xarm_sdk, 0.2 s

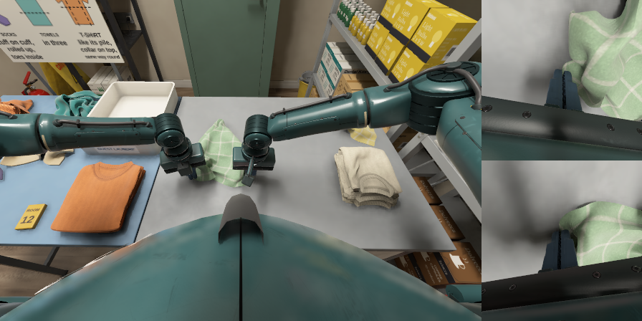R 439 -29 834, 11 5 -99, -1 100 5, 2. L 439 151 834, 9 -4 -100, 25 -97 7, 2. Base. Head 0 53. Camera 103 0 1348, 61 0 -79, 0 -100 0
right.set_servo_cartesian([438.7, -29.1, 834.3, 177.3, 6.1, -179.9])
right.set_gripper_position(14)
left.set_servo_cartesian([439.0, 151.4, 834.1, 176.2, -4.3, 14.6])
left.set_gripper_position(14)
base.move(0.0, 0.0, 0.0)
head.move(0.0, 52.6)

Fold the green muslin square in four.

right.set_servo_cartesian([438.1, -30.5, 830.3, 177.5, 5.9, -179.9])
right.set_gripper_position(18)
left.set_servo_cartesian([438.3, 151.6, 831.0, 176.4, -4.1, 14.5])
left.set_gripper_position(0)
base.move(-0.2, -0.1, 0.0)
